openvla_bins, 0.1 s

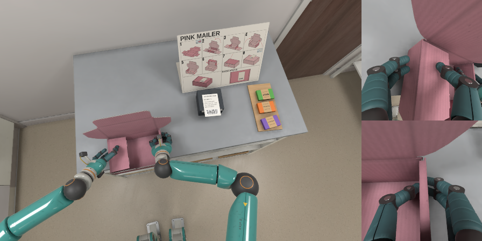R -98 79 988, -14 -44 89, 98 -20 5, 3, tips 0 -8 142, 12 12 145, -12 12 145. L -316 136 918, 22 -45 87, 83 -38 -41, 52, tips 0 37 146, 12 -32 147, -12 -32 147. Base. Camera 1852, 1 -31 -95

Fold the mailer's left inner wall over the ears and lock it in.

128 128 128 128 128 128 0 128 128 128 128 128 128 128 128 128 129 128 130 126 121 130 83 128 128 128 128 128 128 128 128 128 128 128 128
